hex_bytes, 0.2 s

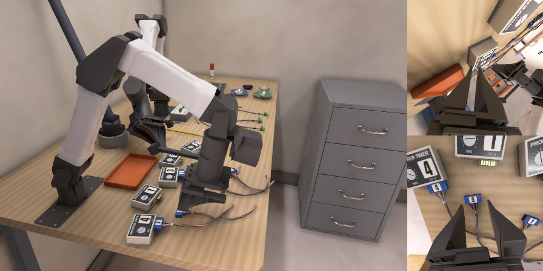R -46 441 522, -18 98 2, 10 0 99, 45. L -124 438 766, 31 61 -73, 70 -66 -26, 12. Camera 478, 1 45 89, 100 -1 0

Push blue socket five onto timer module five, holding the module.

7F57D787C7F7806827659800800800800800800D72
